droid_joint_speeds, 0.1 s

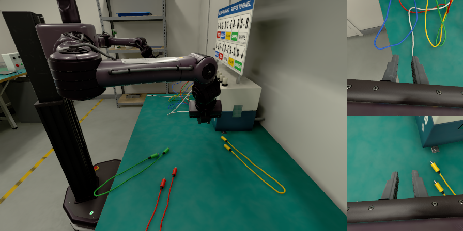R joints 60 84 -62 91 -65 24 36, 497 -400 117, 30 49 -82, 90 -44 7, 24. L joints 88 78 -91 116 -53 -1 89, 520 254 139, 45 -35 -82, -62 -79 0, 23. Torso joints 637. Base. Camera 189 -916 449, 29 84 -46, 94 -34 -2

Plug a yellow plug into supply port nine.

[0.97, -0.94, -0.91, -1.47, -0.67, 0.24, -1.42, 0.78, 0.01, 0.01, 0.01, 0.01, -0.02, 0.01, 0.01, 0.79, -0.007, 0.000, 0.000, 0.00]
